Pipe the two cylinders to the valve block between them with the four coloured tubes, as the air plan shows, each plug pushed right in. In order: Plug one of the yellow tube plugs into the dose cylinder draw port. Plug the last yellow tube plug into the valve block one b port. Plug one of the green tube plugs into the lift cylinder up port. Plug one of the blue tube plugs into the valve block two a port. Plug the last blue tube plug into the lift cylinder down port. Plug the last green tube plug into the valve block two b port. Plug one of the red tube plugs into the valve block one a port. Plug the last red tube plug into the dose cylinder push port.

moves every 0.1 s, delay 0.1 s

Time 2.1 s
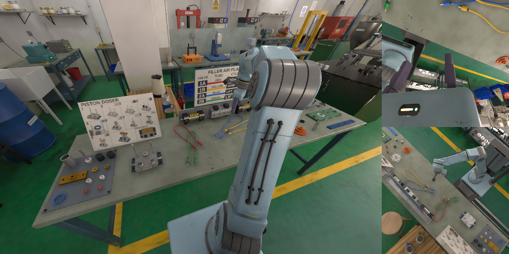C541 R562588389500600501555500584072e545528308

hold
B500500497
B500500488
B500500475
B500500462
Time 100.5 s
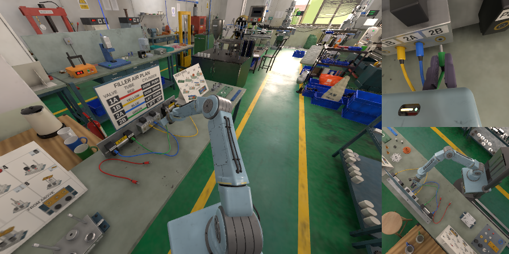C541 R449649434433559544555500584012e528574358

R495500503
R496500503
R495500503
R496500504
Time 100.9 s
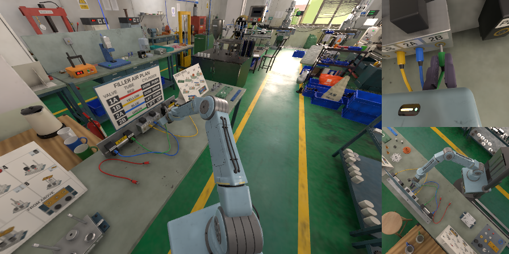C541 R447649435432559544554500584012e524574358

R494501505
R494501505
R495501505
R495501505
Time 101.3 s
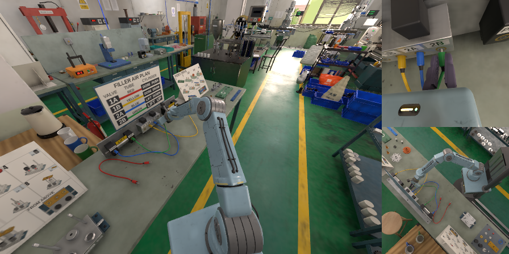C541 R445649437432559543554500584012e521575358

R493501505
R492501506
R491501507
hold
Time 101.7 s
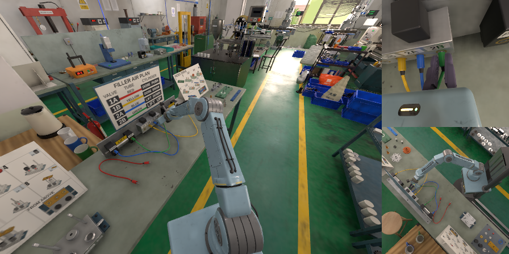C541 R443649438432560543554500584012e519575358

hold
R498501502
R501501500
R502501500
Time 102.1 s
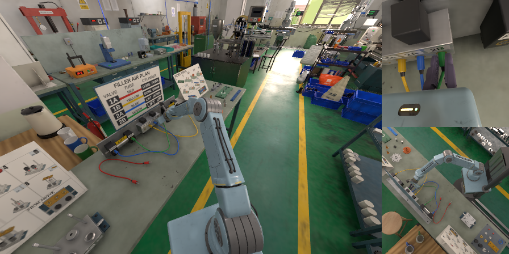C541 R444649438433560543554500584012e519575358

hold
hold
R502501500500500500514
hold
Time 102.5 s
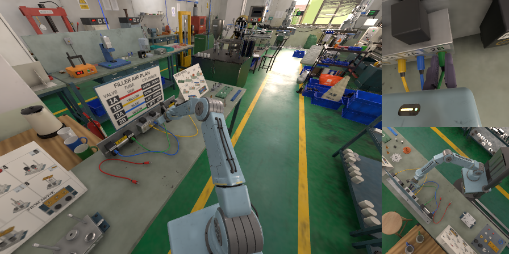C541 R444649438432559544554500584012e520575358

hold
R499500499
R501496498
R506489497
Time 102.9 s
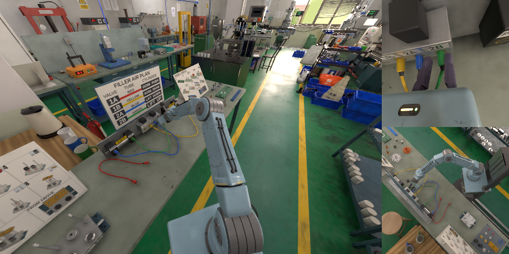C541 R444649437432559544554500584026e520576358

R511479494500501500500
R515470490
R514470485500504500500
R508478481499510499500
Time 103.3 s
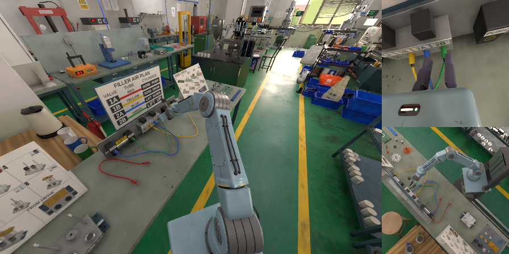C541 R449638434433559545556500583026e524567354

R501488478499513499500
R498496479499513499500
R499501481498515498500e519503503
R496501477498518498500e505498499
